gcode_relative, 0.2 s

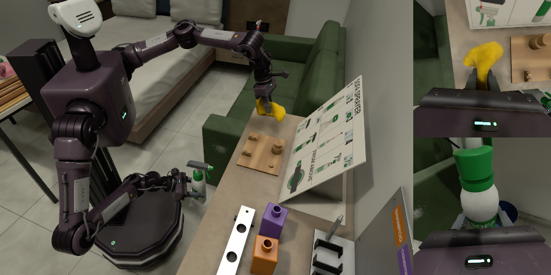R 407 -122 658, 89 15 -42, 16 -99 0, 59. L 697 102 914, 28 -16 -95, -50 -87 0, 21. Base. Camera 486 -742 1522, -5 74 -67, 100 4 -4

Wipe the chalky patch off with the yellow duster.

T1 G91 G1 X0.0 Y0.0 Z0.0 A0.0 B0.0 C0.0 S48.9
T2 G91 G1 X-24.9 Y8.7 Z7.8 A-1.3 B-1.2 C-3.5 S12.1
